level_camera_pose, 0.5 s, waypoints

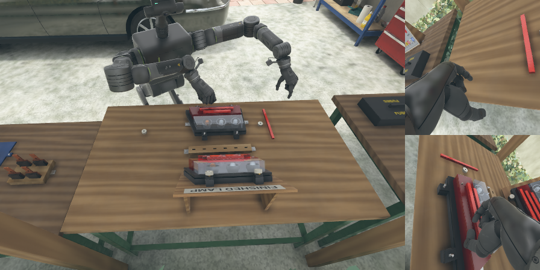R 16 691 782, 1 100 -2, 85 -2 -53, 7, tips 18 31 107, 18 63 108, 7 43 73, -10 41 63, -22 40 57. L 451 710 888, 0 100 0, -55 0 84, 47, tips 15 -5 125, 15 -89 126, 6 -43 74, -10 -40 66, -21 -39 60. Base. Camera 783, 0 77 63, 100 1 0
R504673445501600498585498447007t500500500i500500500m500500500r500500500l500500500 L613678472500600500445500584047t500500500i500500500m500500500r500500500l500500500 B500500500

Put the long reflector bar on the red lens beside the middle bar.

R506673448501600498596498471007i500499500r500499504l501499502 L613677472
